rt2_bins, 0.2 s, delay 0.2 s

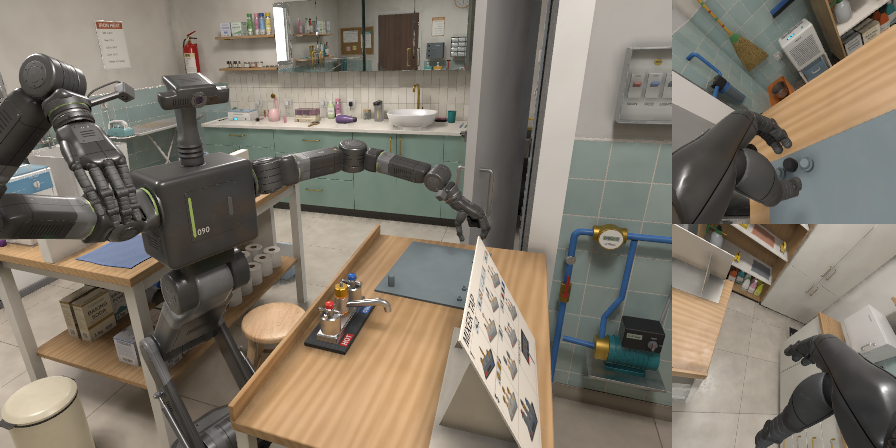R 367 -340 465, 0 0 -100, 100 0 0, 96, tips 15 -12 123, 21 106 124, 4 106 125, -13 107 122, -28 104 102. L 482 661 98, 5 1 -100, -89 -46 -5, 38, tips 15 -20 125, 24 -73 125, 7 -74 125, -10 -40 66, -22 -39 60. Base. Camera 1116 -592 703, -65 66 -37, 72 69 -4

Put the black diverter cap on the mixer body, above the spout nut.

0 128 128 128 128 128 128 0 128 128 128 128 128 128 128 128 128 128 128 128 128 128 128 130 136 128 127 128 132 153 128 128 128 128 128 128 128 128 128 128 128 128 128 128 128 128 128 128
